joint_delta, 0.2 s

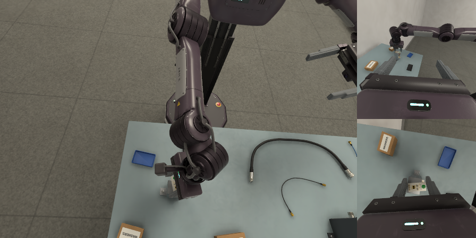R joints 74 1 -26 12 -35 -80 -61, 724 -229 960, 8 -32 -94, -97 -24 0, 49. L joints 39 57 -15 110 -65 31 -114, 493 125 1227, 17 -94 -30, -97 -21 9, 110. Torso joints 792. Camera 834 -266 1542, -50 8 -86, -3 99 10

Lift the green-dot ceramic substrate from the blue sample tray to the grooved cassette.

R489501508511524495477509 L498500499500501500498500 T502
